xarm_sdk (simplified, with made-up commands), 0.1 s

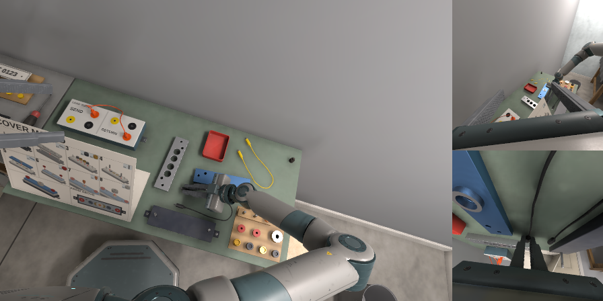R 421 -288 21, 22 74 -63, -96 28 0, 12. L 480 21 451, 33 -85 -42, -90 -41 13, 128. Base. Camera 183 -261 983, 38 -17 -91, -2 -98 18
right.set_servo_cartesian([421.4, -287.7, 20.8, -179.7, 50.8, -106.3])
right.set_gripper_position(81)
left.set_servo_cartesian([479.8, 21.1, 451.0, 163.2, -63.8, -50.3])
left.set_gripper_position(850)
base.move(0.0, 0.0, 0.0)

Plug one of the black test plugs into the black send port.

right.set_servo_cartesian([423.4, -286.6, 64.2, -177.7, 50.7, -103.4])
right.set_gripper_position(1)
left.set_servo_cartesian([479.9, 21.2, 451.0, 163.2, -63.9, -50.4])
base.move(-0.1, 0.0, 0.0)
